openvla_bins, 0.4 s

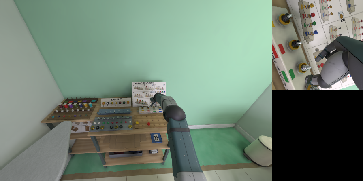R 204 160 1016, 32 73 61, -39 -48 78, 27, tips 15 18 124, 15 75 126, 6 44 66. Camera 764, 0 -85 -52

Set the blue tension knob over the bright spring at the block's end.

159 152 88 120 153 174 79 128 129 128 128 128 128 128 128 132
